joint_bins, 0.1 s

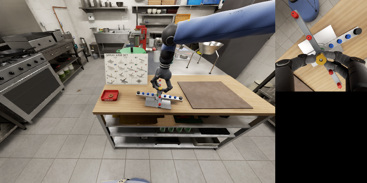R joints 120 30 -112 114 -74 21 121, 683 -96 977, 0 0 -100, 62 79 0, 20, tips 0 -25 159, 15 17 160, -15 18 160. Torso joints 585. Base. Camera 139 6 1410, 75 9 -65, 12 -99 0

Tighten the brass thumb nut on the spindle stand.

127 129 129 128 128 127 165 9 128 128 128 128 128 128 128 128 128 128 128 128 128
